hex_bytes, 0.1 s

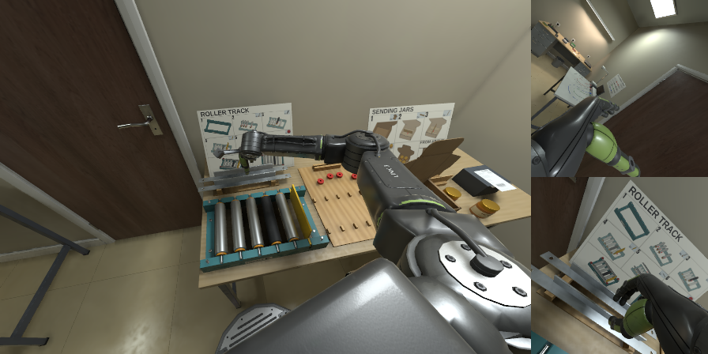R -80 509 523, -1 100 2, -26 -2 97, 26, tips 15 26 125, 24 67 125, 7 68 125, -10 40 66, -21 39 59. L -463 6 96, -30 -3 95, 95 2 30, 96, tips 15 12 123, 21 -106 124, 4 -106 125, -13 -107 122, -28 -104 102. Base. Head -26 47. Camera 627, 0 73 68, 100 0 0

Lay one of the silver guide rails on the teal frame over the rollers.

80D80B80780B80281BB99800800800800800800800800800800800800800800800800800800800800800000800800800800800800800800800800800800800800800800800800800800
